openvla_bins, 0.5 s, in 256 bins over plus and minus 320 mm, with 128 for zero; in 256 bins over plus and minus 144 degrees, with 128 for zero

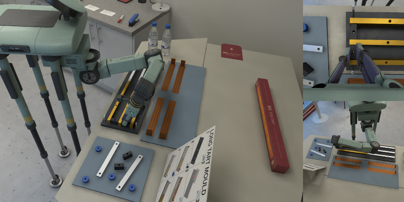R -122 95 1158, -38 61 70, 24 -67 71, 15. Base. Camera 933, 5 -72 -69

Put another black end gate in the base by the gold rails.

128 128 128 128 128 128 55 128 128 128
